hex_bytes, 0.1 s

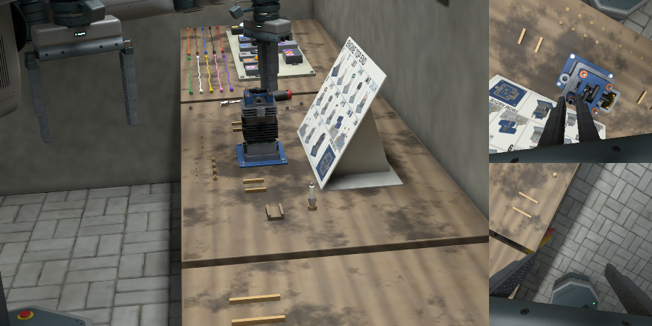R -269 385 1199, 0 100 1, -91 0 -41, 128. L 32 535 1914, 0 100 0, -63 0 77, 17. Base. Camera 734, -2 36 93, 100 6 0

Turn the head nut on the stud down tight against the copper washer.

8008008008008008000008008008008018045A0DDD800800800
